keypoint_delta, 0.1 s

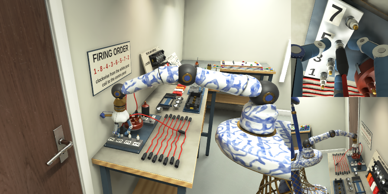R -146 561 887, -4 99 9, 43 -7 90, 33, tips 0 -25 147, 21 12 146, -21 13 146. Base. Camera 623, -1 37 93, 100 3 0

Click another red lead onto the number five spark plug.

R501495502502500505497501495t500502499i498499500m502499500 B500500500
